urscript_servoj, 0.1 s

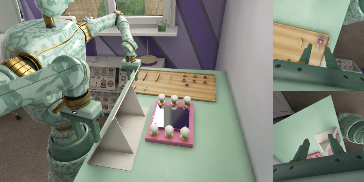R joints 142 78 -117 120 -116 120 101, 394 -373 281, 0 1 -100, -98 18 0, 53. L joints 111 73 -124 137 -129 84 -52, 341 296 96, 1 -1 -100, -100 6 -1, 36. Torso joints 275. Base. Camera 662 -747 700, -24 81 -54, 97 24 -7
servoj([2.4703, 1.3540, -2.0464, 2.0906, -2.0330, 2.0906, 1.7556]) # right
rq_move(132) # right
servoj([1.9452, 1.2692, -2.1605, 2.3832, -2.2600, 1.4709, -0.9124]) # left
rq_move(171) # left
set_torso([0.275])
set_base([0.000, 0.000, 0.0000])

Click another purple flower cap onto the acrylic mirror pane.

servoj([2.4705, 1.3536, -2.0466, 2.0910, -2.0339, 2.0909, 1.7558]) # right
servoj([1.8670, 1.2688, -2.1935, 2.3756, -2.3349, 1.4070, -0.8856]) # left
set_base([0.000, 0.000, 0.0001])
